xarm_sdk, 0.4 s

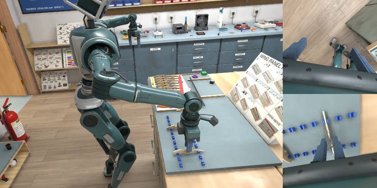R 338 -604 54, 1 0 -100, -18 -98 0, 17. L 333 445 193, 0 1 -100, 40 -92 -1, 110. Base. Camera 60 -1142 637, 16 86 -49, 97 -22 -6
right.set_servo_cartesian([337.7, -604.1, 54.5, -179.9, -0.4, -10.3])
right.set_gripper_position(129)
left.set_servo_cartesian([332.5, 445.3, 193.0, -179.6, -0.2, 23.4])
left.set_gripper_position(850)
base.move(0.0, 0.0, 0.0)

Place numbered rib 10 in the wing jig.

right.set_servo_cartesian([338.0, -603.7, 38.6, -179.8, -0.4, -10.4])
base.move(0.0, -0.1, 0.0)
